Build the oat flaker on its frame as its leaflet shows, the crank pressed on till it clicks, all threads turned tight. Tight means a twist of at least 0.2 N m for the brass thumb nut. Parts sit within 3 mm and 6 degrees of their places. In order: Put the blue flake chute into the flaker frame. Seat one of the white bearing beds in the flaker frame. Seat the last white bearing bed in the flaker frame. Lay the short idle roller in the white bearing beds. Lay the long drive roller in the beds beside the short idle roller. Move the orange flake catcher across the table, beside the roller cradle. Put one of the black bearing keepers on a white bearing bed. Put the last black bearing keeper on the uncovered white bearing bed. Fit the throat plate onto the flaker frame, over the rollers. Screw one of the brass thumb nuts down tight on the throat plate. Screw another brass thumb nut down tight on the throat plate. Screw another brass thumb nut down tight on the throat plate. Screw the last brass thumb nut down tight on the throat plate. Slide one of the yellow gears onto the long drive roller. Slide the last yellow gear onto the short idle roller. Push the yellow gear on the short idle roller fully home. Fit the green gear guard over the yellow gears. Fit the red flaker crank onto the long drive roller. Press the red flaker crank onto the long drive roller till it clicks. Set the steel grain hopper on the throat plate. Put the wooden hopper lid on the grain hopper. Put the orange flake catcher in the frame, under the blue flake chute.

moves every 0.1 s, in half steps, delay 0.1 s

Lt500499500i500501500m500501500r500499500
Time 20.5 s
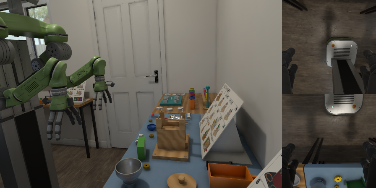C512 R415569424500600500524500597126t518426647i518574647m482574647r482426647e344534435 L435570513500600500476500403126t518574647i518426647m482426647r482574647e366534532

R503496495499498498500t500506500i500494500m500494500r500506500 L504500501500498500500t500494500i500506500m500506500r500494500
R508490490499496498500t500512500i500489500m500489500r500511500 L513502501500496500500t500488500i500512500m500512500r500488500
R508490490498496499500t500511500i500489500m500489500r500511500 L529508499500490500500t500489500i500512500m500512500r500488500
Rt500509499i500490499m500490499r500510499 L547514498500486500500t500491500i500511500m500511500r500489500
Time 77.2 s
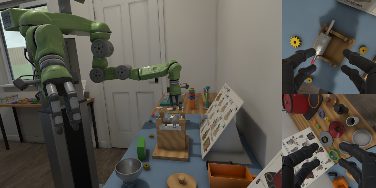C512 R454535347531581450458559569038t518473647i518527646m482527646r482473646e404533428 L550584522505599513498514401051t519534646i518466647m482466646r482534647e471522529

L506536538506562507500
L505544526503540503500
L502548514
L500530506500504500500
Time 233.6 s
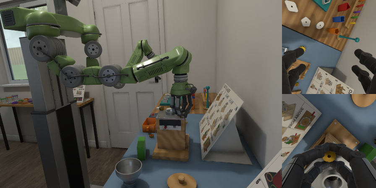C512 R541568438500600500406500465000t519498645i518503645m482504646r482498644e465518446 L540534577557581513579442518098t519557647i518443647m482443647r482557647e455541557

R496498499499624498500
R496498499500624500500
R498498499502624499500
R498498499502624499500
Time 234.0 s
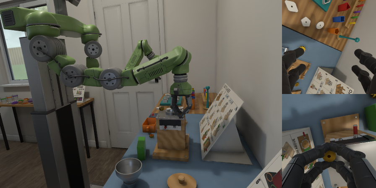C512 R541568438500600499414501550000t519497645i518504645m482504646r482498644e465522446 L540534577557581513579442518098t519557647i518443647m482443647r482557647e455541557

R496498501500622500500
R496498501500622500500i500455458
R498498501500622500500m500453456
R498498501502624499500
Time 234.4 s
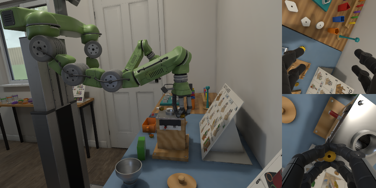C512 R541568438500600499484501599000t519498645i518504646m482504647r482498644e466525446 L540534577557581513579442518098t519557647i518443647m482443647r482557647e455541557

R498498501502624499500
R498498501500624500500m500452455
R498496501500624500500m500452454r500542462
R498496501500624500500
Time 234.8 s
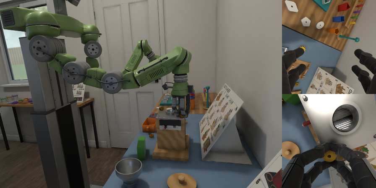C512 R541568438500600500566500575000t519497645i518505646m482506647r482498644e467526446 L540534577557581513579442518098t519557647i518443647m482443647r482557647e455541557

R498496501499622498500
R498496499499622498500
R498498499500616500500t499533475i500454458m500452455r500542463
R498498499502578499500t499524483i500463472m500461469r500532476
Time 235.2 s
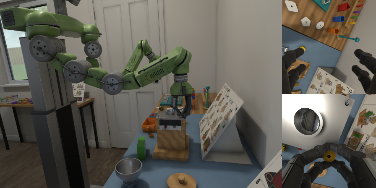C512 R541568438500600499600500496000t519497645i518505646m482506648r482498644e467527446 L540534577557581513579442518098t519557647i518443647m482443647r482557647e455541557

R498496499499526498500t499504496i500488492m500486490r500508495
R498498501499460498500t499489501i500508500m500507498r500488502
R498498501500408500500t500489502i500511501m500509499r500486503
R496498499500380500500t500491502r500488503
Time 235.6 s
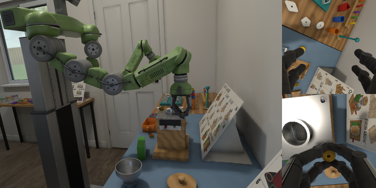C512 R541568438501600499597499474000t519493645i518506645m482508646r482496644e467528446 L540534577557581513579442518098t519557647i518443647m482443647r482557647e455541557

R494498500500376500500t500495501r500491502
R496498499500374500500r500497501
R498498499500374500500i500501500
R496500499500376500500
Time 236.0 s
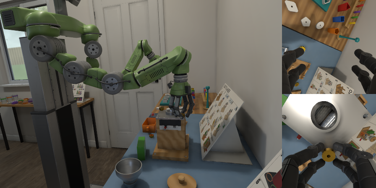C512 R541568438501600500582499557016t518484647i518515647m482515647r482483647e467527446 L540534577557581513579442518098t519557647i518443647m482443647r482557647e455541557

R496500499498376501500
R496498499498376501500
R496498501500376500500
R498498499500376500500
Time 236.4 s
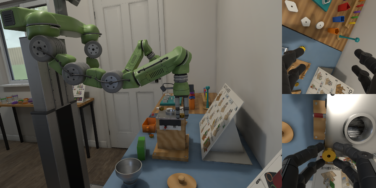C512 R541568438500600500507500600017t518484647i518516647m482516647r482484647e466525446 L540534577557581513579442518098t519557647i518443647m482443647r482557647e455541557

R496498499500376500500
R496498499500376500500
R498498499500376500500
R498498499500376500500
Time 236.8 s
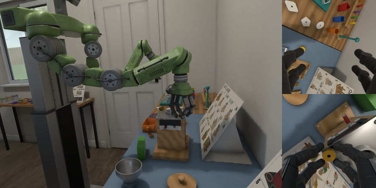C512 R541568438500600500427500568017t518484647i518516647m482516647r482484647e466523446 L540534577557581513579442518098t519557647i518443647m482443647r482557647e455541557

R496498499499376498500
R496498499499376498500
R496498499500374500500t500503500i500497500m500497500r500504500
R498498501500374500500t500505500i500494500m500495500r500506500
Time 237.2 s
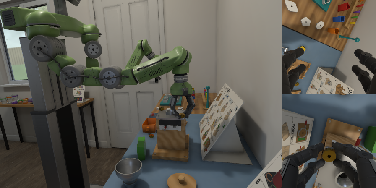C512 R541568438500600500401500486017t518484647i518516647m482516647r482484647e465520446 L540534577557581513579442518098t519557647i518443647m482443647r482557647e455541557

R498498499500376500500t500505500m500495500
R498498499500376500500t500505500i500494500m500495500r500506500
R496498499499384498500t500505500i500494500m500495500r500506500
R496498499499426498500t500505500i500494500m500495500r500506500
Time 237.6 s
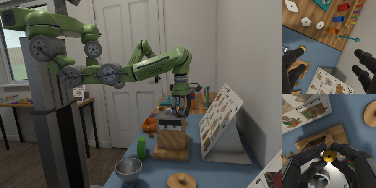C512 R541568438500600500449500414005t518489647i518510647m482511647r482489647e465515446 L540534577557581513579442518098t519557647i518443647m482443647r482557647e455541557

R496498499500470500500t500505500m500495500r500502500
R498498499t500510495i500484492m500485493r500516492
Rt500523487i500467479m500468480r500533479
Rt500532477i500455463m500457464r500545463
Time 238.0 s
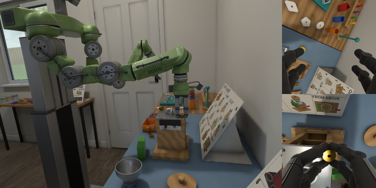C512 R541568438500600500481500402000t519494647i518506647m482506647r482494647e464514446 L540534577557581513579442518098t519557647i518443647m482443647r482557647e455541557

R498498499500504500500t500527482i500461471m500462472r500539471
R498496499500512500500t500524484i500464473m500465475r500536474
R498496499499552498500
R498498499499594498500
